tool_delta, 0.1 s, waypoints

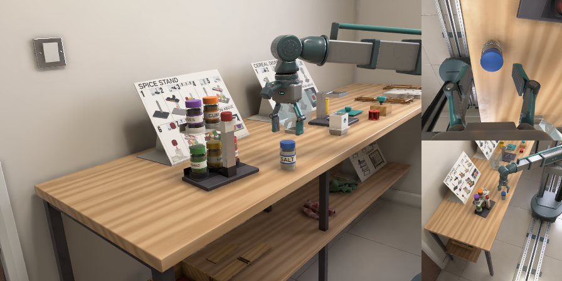R 201 270 1019, 0 100 0, -73 0 68, 66. Base. Camera 391, -2 27 96, 100 7 0

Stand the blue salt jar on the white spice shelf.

R500500533500500500500 B500500500
